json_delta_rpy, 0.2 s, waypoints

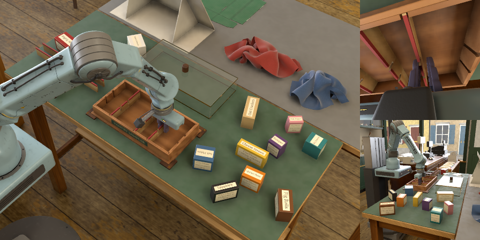R 488 -297 37, 0 0 -100, -1 -100 0, 13. Base. Camera -273 -897 1219, 53 37 -76, 60 -80 3

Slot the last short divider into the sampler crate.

{"arm": {"position": {"x": 0.2, "y": 1.0, "z": 7.0}}}
